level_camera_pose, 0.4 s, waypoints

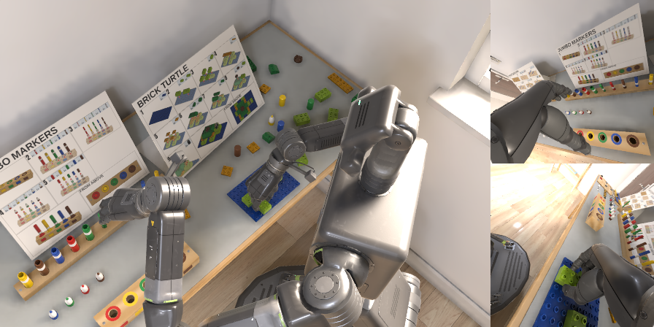R 104 1430 760, 0 100 0, -73 0 -69, 14, tips 15 27 124, 15 67 125, 7 45 63, -10 43 56, -22 42 51. L -210 1119 555, 0 100 0, 95 0 -32, 96, tips 15 12 123, 21 -106 124, 4 -106 125, -13 -107 122, -28 -104 102. Base. Camera 1455, 3 85 53, 100 -4 0
R526858440500600500427500431014t500500500i500500500m500500500r500500500l500500500 L447780389500600500595500468096t500500500i500500500m500500500r500500500l500500500 B500500500

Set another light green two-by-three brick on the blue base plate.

R526859440501600500427501432000t503531489i504473490
